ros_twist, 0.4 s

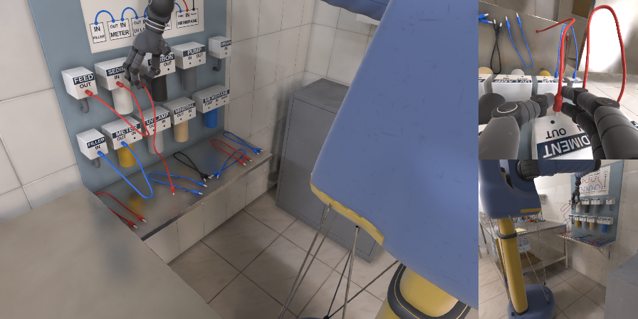R 861 193 1217, 13 35 -93, -16 93 33, 7, tips 0 -16 176, 15 12 177, -15 14 178. Base. Camera -124 678 1644, 58 -58 -57, -69 -73 4

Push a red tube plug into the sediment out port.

twist: {linear: {x: 0.006, y: -0.001, z: -0.001}, angular: {x: -0.01, y: 0.03, z: -0.02}}
gripper: {position: 0.000}
thumb: {thumb_x: 0.000, thumb_y: 0.000, thumb_z: 0.000}
index: {index_x: 0.000, index_y: 0.000, index_z: 0.000}
middle: {middle_x: 0.000, middle_y: 0.000, middle_z: 0.000}
cmd_vel: {linear: {x: 0.000, y: 0.000}, angular: {z: 0.000}}
